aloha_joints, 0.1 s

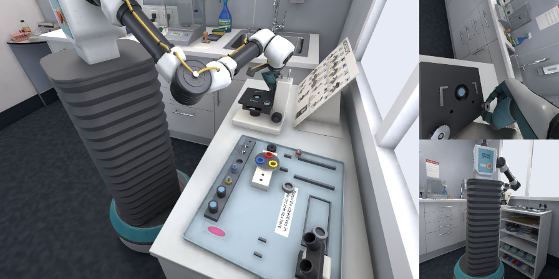R joints 8 48 97 73 -67 -70, 482 -414 963, 35 -16 -92, 42 91 0, 7, tips 15 31 124, 15 62 125, 7 45 63, -10 43 56, -22 42 51. Torso joints 449. Base. Camera -228 -880 1382, 48 60 -65, 77 -64 -3
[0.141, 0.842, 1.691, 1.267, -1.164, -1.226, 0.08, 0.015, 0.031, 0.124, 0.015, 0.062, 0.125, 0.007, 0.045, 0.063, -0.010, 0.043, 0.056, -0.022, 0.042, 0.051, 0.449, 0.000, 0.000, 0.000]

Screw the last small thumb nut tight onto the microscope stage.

[0.140, 0.835, 1.687, 1.261, -1.162, -1.232, 0.00, 0.017, 0.047, 0.118, 0.017, 0.046, 0.120, 0.007, 0.045, 0.063, -0.010, 0.043, 0.056, -0.021, 0.042, 0.051, 0.449, 0.000, 0.000, 0.000]
